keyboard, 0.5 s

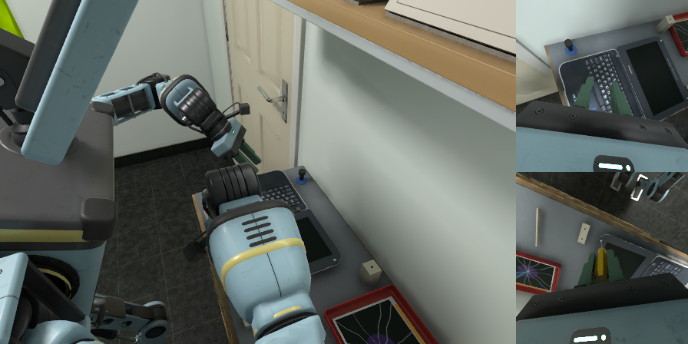R -49 526 339, 0 100 1, -82 -1 57, 19. L -27 517 642, 63 77 -12, -19 0 -98, 31. Base. Camera 663, -2 65 76, 100 3 0

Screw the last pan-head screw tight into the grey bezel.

R> d1 r5 x19
